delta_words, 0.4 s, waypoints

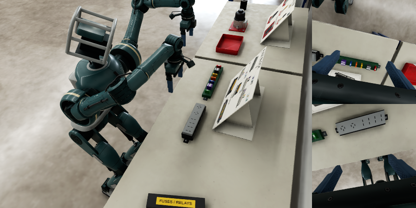R 28 766 949, 0 100 0, -42 0 -91, 110. L 115 748 1306, 0 100 0, 42 0 91, 110. Base. Camera 1012, -6 69 72, 100 8 0

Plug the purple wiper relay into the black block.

R left 17 near 20 L left 10 down 26 away 7 cw 3 close 40
